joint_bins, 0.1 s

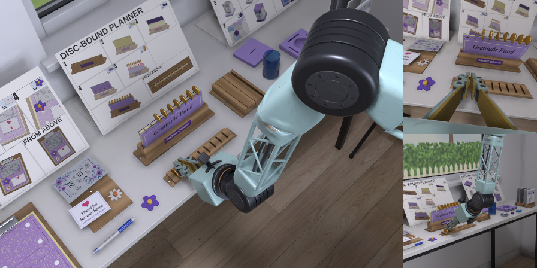R joints -23 67 102 29 -44 -6, 987 285 44, 80 -2 -59, -3 -100 -1, 4. Torso joints 242. Camera 374 698 1186, 46 -37 -80, -69 -72 -6

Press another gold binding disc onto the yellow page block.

128 128 128 128 128 128 0 128
